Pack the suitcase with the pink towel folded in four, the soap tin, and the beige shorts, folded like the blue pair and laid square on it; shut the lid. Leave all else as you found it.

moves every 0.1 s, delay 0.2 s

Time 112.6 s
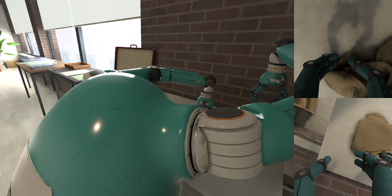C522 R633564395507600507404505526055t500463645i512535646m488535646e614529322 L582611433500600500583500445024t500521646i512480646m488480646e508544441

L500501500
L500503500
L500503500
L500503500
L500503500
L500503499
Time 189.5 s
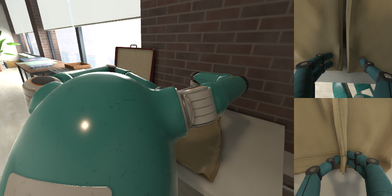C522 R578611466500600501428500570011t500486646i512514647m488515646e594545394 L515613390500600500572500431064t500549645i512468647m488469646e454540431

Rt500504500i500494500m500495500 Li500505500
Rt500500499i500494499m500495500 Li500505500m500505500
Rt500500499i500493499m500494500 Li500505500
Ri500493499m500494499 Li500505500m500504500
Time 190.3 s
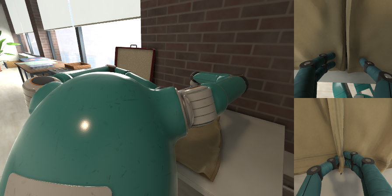C522 R577611466500600501428499570004t500487646i512508648m488508647e594545394 L515613390500600500572500431058t500550645i512475646m488475646e454540431

Rt500506498i500494498m500496498 Li500505500m500504500
Rt500509496i500492497m500494497 Li500505500m500504500
Rt500510496i500491497m500493497 Li500505500m500504501
Rt500509496i500492497 Lm500504501
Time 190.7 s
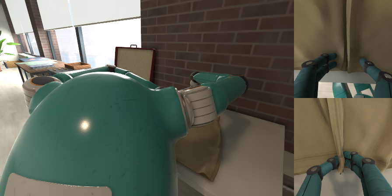C522 R577611466500600501428499570003t500487646i512507647m488507647e594545394 L515613390500600500572500431054t500550645i512479646m488479646e454540431

Li500504500
Li500505500m500504500
Lm500505500
Rt500514494i500488495m500489496 Li500505500
Rt500521489i500482491m500484492 Li500505500m500504500
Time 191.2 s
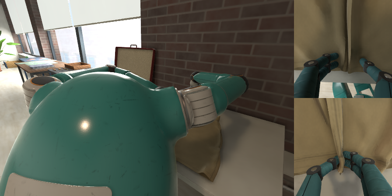C522 R577611466500600501428500570003t500487646i512507647m488507647e594545394 L515613390500600500572500431050t500550645i512483646m488483646e454540431

R501504499t500523488i500481491m500483492 L501502499m500504500
Li500505500m500504500
Rm500483492 L500503500i500505500m500504500
Lm500504500
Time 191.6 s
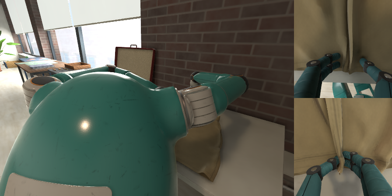C522 R578611466500600501428500570001t500488645i512506647m488506646e594545394 L515613390500600500572500431045t500550645i512487646m488488646e454540431

Li500505500m500504501
L501502499m500504501
Li500504500m500504500
Li500505500m500505500
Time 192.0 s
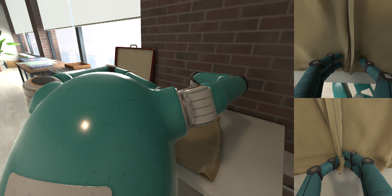C522 R578611466500600501428500570001t500488645i512506647m488506646e594545394 L515613390500600500572500431041t500550645i512491646m488492646e453540431

R501503499 Li500505500m500505500
Li500505500
R501504499 Li500505500m500504500
Lt500491500i500504498m500503498
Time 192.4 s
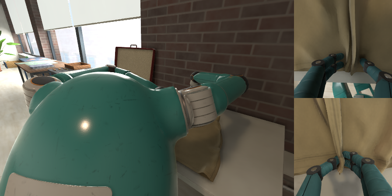C522 R578611466500600500428500570001t500488645i512506647m488506646e594545394 L515613390500600500572500431037t500550645i512496647m488497646e453540431

L500503500t500482499i500509496m500508496
Lt500473496i500514492m500514492
Lt500475496i500514493m500514493
Lt500480495i500512494m500511494
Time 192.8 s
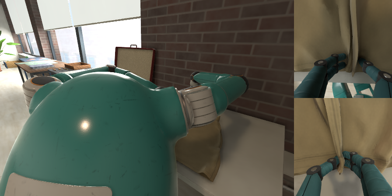C522 R578611466500600501428500570001t500488645i512506647m488507646e594545394 L515614390501600500572499431021t500541645i512502644m488503644e453540431

Lt500486497m500507498
Lt500486496i500507497
hold
Lm500506496
L500501500
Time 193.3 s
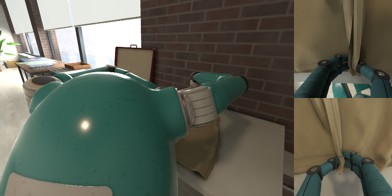C522 R578611466500600501428500570001t500488645i512506647m488507646e594545394 L515614390501600500572499431000t500527644i512509642m488510642e453540431

R501501499 L500499500
R501492499 L500489500
R501482500 L500480499t500486496
R501475500 L500476499500501500500
R500474500 L500475499
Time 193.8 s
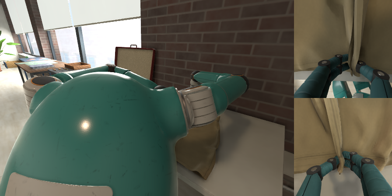C522 R578607466500600500428500570001t500488645i512506647m488507646e595543394 L515609390500600500572500431000t500526644i512509642m488510641e453538431

R500475500 L499475499
R501475501 L499475499501500500500
R501476500501500498500 L499475500
R501475500502500497500 L499476500501500500500
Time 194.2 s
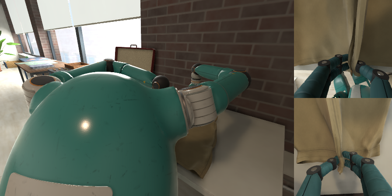C522 R578596466500600500428500569001t500488645i512506647m488507646e595539393 L515598390501600501572500430000t500526644i512509642m488510641e452531431

R501475499502500497500 L498476500501501499500
R501475499502500498500 L498475500502501498500
R501476499503500498500 L498475500
R501475499503500497500 L498475501501500499500
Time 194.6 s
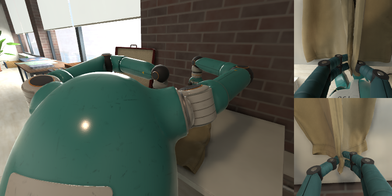C522 R578585466504600503428500569001t500488645i512505646m488507646e595534392 L514587390502600503571500430000t500526644i512509642m488510641e451525430

R501475499502500497500e500486497 L498476501501500499500
R501475499502500498500 L497476501501500499500
R502476499502500498500 L497475501501500499500
R501475499503500497500 L498475501502500499500
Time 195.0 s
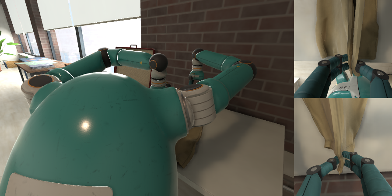C522 R579574465507599507428500570001t500488645i512505646m488507646e596529391 L513577391504600504571500430000t500526644i512509642m488510641e449519430

R501475499503500497500 L498476500501500499500
R501475500502500498500 L498476500501500499500
R502476499502500498500 L497476501501500499500
R501476499502500498500 L498475501501500499500
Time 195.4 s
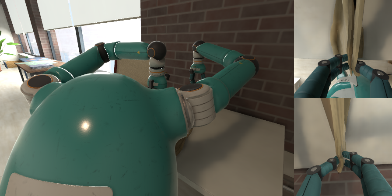C522 R580563464511599511428500570001t500488645i512505646m488507646e595525390 L512566391505600507572501430000t500526644i512509642m488510641e447513428

R502476499502500497500 L498475501501500499500
R502475500502500497500 L498475501501500499500
R501475499502500498500 L497475501501500499500e493484495
R501476499502500498500 L497475501501500499500
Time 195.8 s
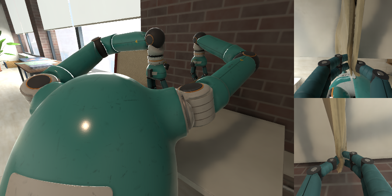C522 R580553464514598514428500570001t500488645i512505646m488507646e594521390 L511555392507599508572501430000t500526644i512509643m488510641e445507427

R502476499502500498500e496487499 L497475501501500499500
R502476499502500498500 L498476501501501499500
R502475499502500497500 L498476501501501498500
R501478500502500497500 L497478501501500499500
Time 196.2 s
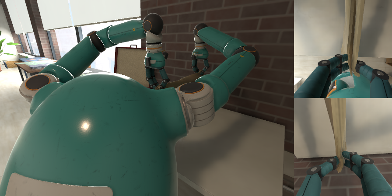C522 R581542463517597517428500570001t500488645i512505646m488507646e593516389 L510544393509599510572500430000t500526644i512508643m488510641e443501424

R501487500 L498486500
L499496500501500500500
R501500501 L500500500
hold
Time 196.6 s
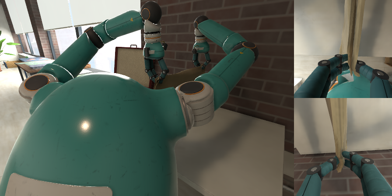C522 R581536463519596519428500570001t500488645i512505646m488507646e592514390 L510538393510599511572501430000t500526644i512508643m488510641e441498423

hold
hold
L500500499
hold
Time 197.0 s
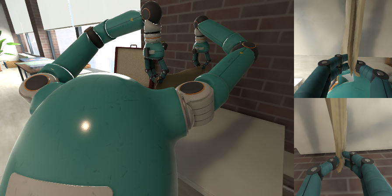C522 R581536463519596519428500570001t500488645i512505646m488507646e592514390 L510538394510599511572501431000t500526644i512508643m488510641e441498423

hold
hold
hold
hold
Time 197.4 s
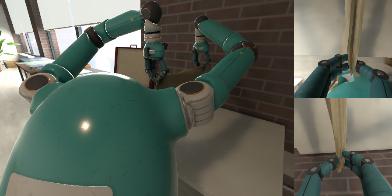C522 R581536463519596519428500570001t500488645i512505646m488507646e592514390 L510538393510599511572501431000t500526644i512508643m488510641e442498423

hold
hold
hold
R500510501 L500510500499501499500
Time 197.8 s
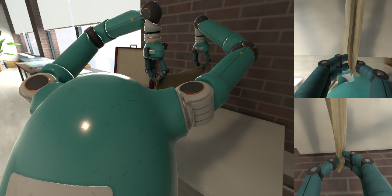C522 R581536463519596519428500570001t500488645i512505646m488507646e592514390 L510538393510599511572501431000t500526644i512508643m488510641e442498423

R500519501501499500500 L500520502498501498500
R500522502 L499524503498500498500
R498521502 L497523503498500498500
R495520505 L494521505498500497500
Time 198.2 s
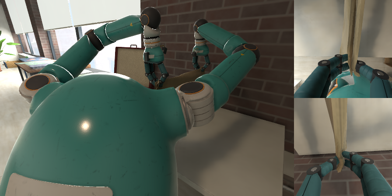C522 R581542464519596520428500569001t500488645i512505646m488507646e594516389 L510545394512599509572498430000t500526644i512508643m488510641e440502426

R492520508 L491519508497500497500
R489519511 L489518511497500498500
R488518511 L488518512498500498500
R489517511 L488517511498500499500
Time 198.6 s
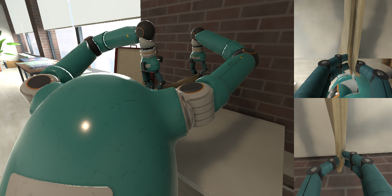C522 R578550467519596520428500569001t500488645i512505646m488507646e593520391 L506553397515599506572493431000t500526644i512508643m488510641e434509431

R489516511 L488516511498500499500
R488516511e493503509 L488515511
R488516512 L488515512498501500500
R488515512 L488515512498501500500
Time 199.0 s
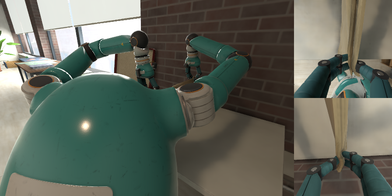C522 R573558472519596519428500569001t500488645i512505646m488507646e590522395 L501560402517598503572490431000t500526644i512508643m488510641e427516435

R488516511 L488516512498500499500
R488515511 L488515511
R488515511 L488515511499500500500
R488516511 L488515511499500500500
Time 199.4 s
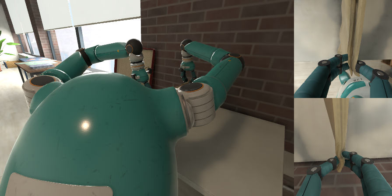C522 R567564477519596519428500569001t500488645i512505646m488507646e586525400 L496567407518598501571487431000t500526644i512508643m488510641e419522437

R489516511 L488515511498500500500
R489516511 L489516511
R488516511 L489516511499501500500
R488516511500500501500 L489516511499501499500e482508499
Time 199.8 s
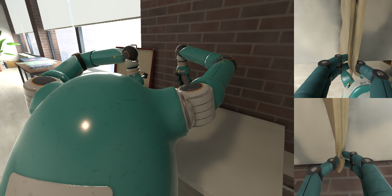C522 R562571482519596520428500569001t500488645i512505646m488507646e582529404 L491574412518598498571486431000t500526644i512508643m488510641e411528438

R488516511 L489515511499500499500e481509499
R489516510 L488515512498500500500e482512499
R489516510 L488516511498500500500
R489516511 L489516511
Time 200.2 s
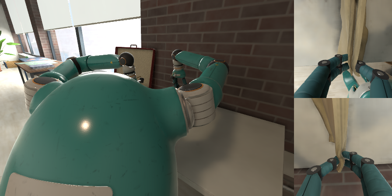C522 R557579487518596519428500569001t500488645i512505646m488507646e577532408 L486581417518598496571484431000t500526644i512508643m488510641e404533437

R489516511 L489516511499500499500
R488516511 L489516511
R488516511 L488516512499500500500
R489516510 L488516511499500500500
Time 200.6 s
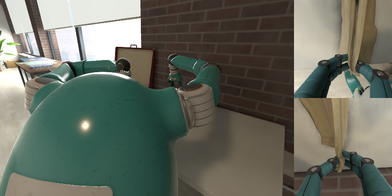C522 R552586492518596519428500569001t500488645i512505646m488507646e571536412 L481589422519598494570482431000t500526644i512508643m488510641e396538436

R489516510 L489516511
R489517510 L489516511499500499500
R489517510 L489517511498500499500
R489517510 L490517510
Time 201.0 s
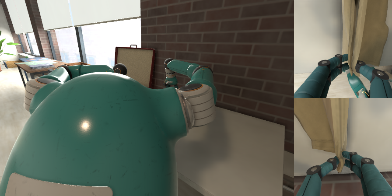C522 R547593496518596519428500569001t500488645i512505646m488507646e564540416 L476596427520598493570481432000t500526644i512508643m488510641e390543434

R490518510 L490517509
R490518509 L490517509500501501500
R490518509 L491518510499501501500
R491519509 L491518510
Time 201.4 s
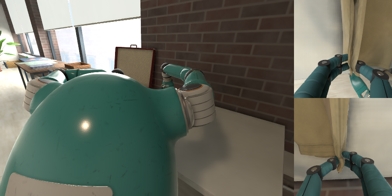C522 R543601501518596520428500569001t500488645i512505646m488507646e556544419 L472604431519598491570480432000t500526644i512509643m488510641e386547433

R492518507 L491518509
R495511504 L495511505
hold
R500500500
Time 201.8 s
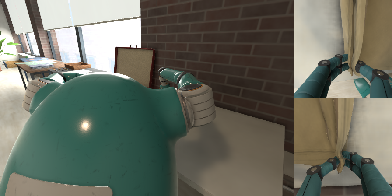C522 R539607504518596520428499569001t500488645i512505646m488507646e548548420 L468611435519598490570480431000t500526644i512509642m488510641e383550431

R500500500
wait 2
Rt500521489i500485492m500484492 Li500506496m500504497
Rt500509495i500497497m500497497 Lt500494498i500491501m500490502
Rt500490499i500516500m500515500 Lt500504501i500472505m500468506
Rt500479500i500524500m500521500 Lt500511502i500460504m500464505
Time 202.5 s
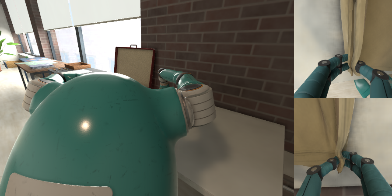C522 R539607504518596520428499569001t500488645i512505646m488507646e548548420 L468610435519598491570480431000t500526644i512509642m488509641e383550431

Rt500476501i500523501m500523501 Lt500513503i500464503m500463503
Rt500484501i500519500m500518500 Lt500509501m500479500
Rt500494500i500509500m500510500 Lt500503500m500488500
hold
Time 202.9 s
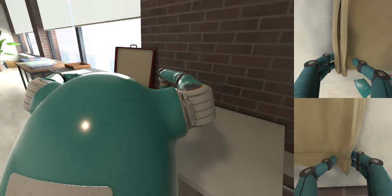C522 R539607504518596520428499569041t500469645i512527647m488526647e548548420 L468610435519598491570480431045t500534646i512472647m488473647e383550431

R499499501m500501500 L499499501
R496497505499500500500 L495496504
R493495507 L493493507
R492493505499500499500 L493491506
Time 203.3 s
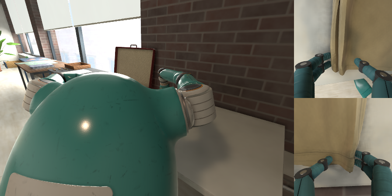C522 R539607504518596520428499569050t500466645i512533647m488533646e544548421 L468610435519598491570480431054t500536645i512465647m488466647e382550431

R495491503 L495489504e497490499
R497489502 L496488503
R497488502 L497488503
R496487502 L498486503
